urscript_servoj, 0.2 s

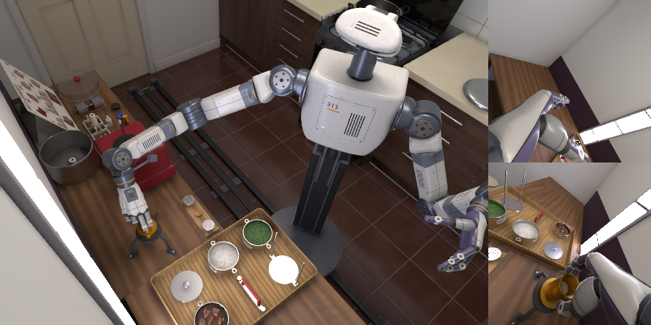R joints 40 56 -17 60 87 -82 -64, 568 -516 197, 0 0 -100, 66 75 0, 55, tips 15 11 125, 24 81 125, 6 82 125, -10 40 66, -21 39 59. L joints 11 27 38 134 71 -84 81, 463 306 462, 45 -88 -13, -86 -47 21, 96, tips 15 12 123, 21 -106 124, 4 -106 125, -13 -107 122, -28 -104 102. Torso joints 845. Base. Camera 1044 -8 1270, -60 -21 -77, -37 93 4
servoj([0.6909, 0.9748, -0.3027, 1.0496, 1.5189, -1.4333, -1.1181]) # right
rq_move(108) # right
set_thumb([0.015, 0.011, 0.125]) # right
set_index([0.024, 0.081, 0.125]) # right
set_middle([0.006, 0.082, 0.125]) # right
set_ring([-0.010, 0.040, 0.066]) # right
set_little([-0.021, 0.039, 0.059]) # right
servoj([0.1939, 0.4738, 0.6627, 2.3405, 1.2396, -1.4599, 1.4184]) # left
rq_move(0) # left
set_thumb([0.015, 0.012, 0.123]) # left
set_index([0.021, -0.106, 0.124]) # left
set_middle([0.004, -0.106, 0.125]) # left
set_ring([-0.013, -0.107, 0.122]) # left
set_little([-0.028, -0.104, 0.102]) # left
set_torso([0.845])
set_base([0.000, 0.000, 0.0000])

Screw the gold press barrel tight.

servoj([0.6887, 0.9761, -0.3015, 1.0524, 1.5191, -1.4322, -1.1156]) # right
rq_move(134) # right
set_thumb([0.015, 0.016, 0.125]) # right
set_index([0.024, 0.076, 0.125]) # right
set_middle([0.006, 0.077, 0.125]) # right
set_ring([-0.010, 0.040, 0.065]) # right
set_little([-0.021, 0.040, 0.059]) # right
servoj([0.1934, 0.4737, 0.6640, 2.3415, 1.2405, -1.4604, 1.4187]) # left
set_base([0.000, 0.000, -0.0001])
